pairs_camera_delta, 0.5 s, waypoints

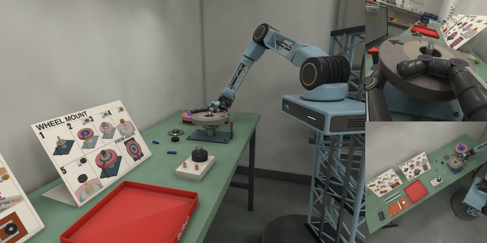R 169 -23 1280, -40 39 -83, -91 -24 33, 152, tips 0 -83 177, 30 -24 121, 0 126 156, -30 88 177. Camera 439, -6 -96 -27

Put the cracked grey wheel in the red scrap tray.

position x=+1 y=-11 z=-4 rotation rx=-1.4 ry=-0.1 rz=+1.3 thumb thumb_x=+0 thumb_y=+5 thumb_z=+1 index index_x=+0 index_y=-1 index_z=-2 middle middle_x=+0 middle_y=+0 middle_z=+0 ring ring_x=+0 ring_y=-1 ring_z=+0
